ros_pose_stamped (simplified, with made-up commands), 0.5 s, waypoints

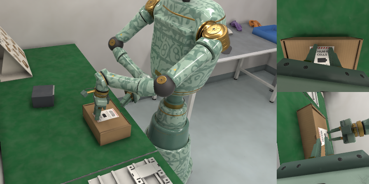R 359 15 102, 86 45 -26, 27 2 96, 12. L 513 34 89, 18 -3 -98, -23 -97 -1, 36. Base. Camera 869 977 880, -45 -71 -54, -87 49 7
right_pose: {position: {x: 0.3593, y: 0.0154, z: 0.1023}, orientation: {x: 0.446, y: 0.654, z: 0.538, w: 0.288}}
right_gripper: {position: 0.0121}
left_pose: {position: {x: 0.5130, y: 0.0338, z: 0.0891}, orientation: {x: 0.989, y: -0.114, z: 0.091, w: 0.006}}
left_gripper: {position: 0.0356}
base: {forward: 0.0000, left: 0.0000, turn_left: 0.000}

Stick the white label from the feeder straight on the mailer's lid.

right_pose: {position: {x: 0.3404, y: -0.0690, z: 0.1269}, orientation: {x: 0.410, y: 0.695, z: 0.542, w: 0.236}}
right_gripper: {position: 0.0401}
left_pose: {position: {x: 0.4719, y: 0.0340, z: 0.0873}, orientation: {x: 0.990, y: -0.113, z: 0.090, w: 0.004}}
left_gripper: {position: 0.0357}
base: {forward: 0.0001, left: 0.0001, turn_left: 0.000}
